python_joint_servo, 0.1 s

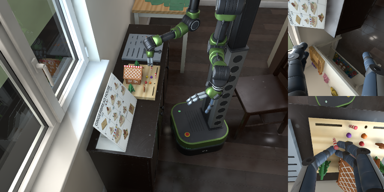R joints -21 -2 92 -31 -107 -64, 415 -142 917, 2 8 -100, 17 98 8, 0, tips 0 -9 145, 12 10 146, -12 4 145. L joints 71 -24 137 0 -105 -71, 250 449 1091, 68 10 -73, -74 8 -67, 126, tips 0 75 145, 12 -74 147, -12 -74 147. Torso joints 819. Base. Camera 631 1220 2161, -7 -65 -76, -98 17 -5
right.servo_j([-0.365, -0.036, 1.604, -0.550, -1.866, -1.112])
right.gripper.move(0.000)
right.move_thumb(0.000, -0.009, 0.145)
right.move_index(0.012, 0.010, 0.146)
right.move_middle(-0.012, 0.004, 0.145)
left.servo_j([1.236, -0.419, 2.390, 0.000, -1.834, -1.235])
left.gripper.move(0.126)
left.move_thumb(0.000, 0.075, 0.145)
left.move_index(0.012, -0.074, 0.147)
left.move_middle(-0.012, -0.074, 0.147)
torso.move(0.819)
base.move(0.000, 0.000, 0.000)

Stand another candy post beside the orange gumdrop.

right.servo_j([-0.534, 0.039, 1.521, -0.502, -1.902, -1.014])
right.move_thumb(0.000, -0.004, 0.143)
right.move_index(0.012, 0.004, 0.144)
left.servo_j([1.236, -0.418, 2.390, 0.000, -1.835, -1.236])
